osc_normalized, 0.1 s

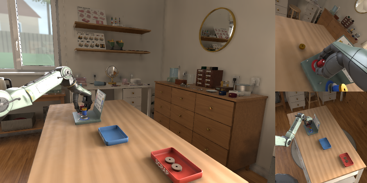R 355 654 47, 0 0 -100, 58 81 0, 28, tips 20 32 149, 31 80 150, 8 79 150, -13 51 68. Base. Camera 698 -331 345, 0 98 -18, 100 0 2

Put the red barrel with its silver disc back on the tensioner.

[0.000, 0.000, 0.000, 0.000, 0.000, 0.000, 0.52, 0.000, -0.013, 0.000, 0.003, 0.012, 0.003, 0.000, 0.006, 0.000, 0.000, 0.000, 0.000, 0.000, 0.000, 0.000]
